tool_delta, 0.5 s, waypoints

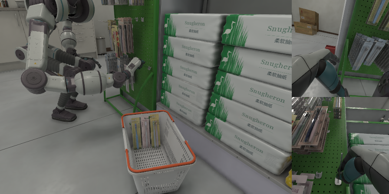R -32 349 1222, 43 31 85, 52 -85 4, 0, tips 21 45 154, 25 65 155, 9 55 82. L -511 500 1640, 55 72 -43, -66 5 -75, 119, tips 21 14 152, 30 -130 154, 6 -130 154. Camera 865, 0 45 89, 100 0 0

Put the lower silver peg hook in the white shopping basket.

R501506499508498504500t502507498i500496499m500500500 L500500499500500500500t500500500i500500500m500500500
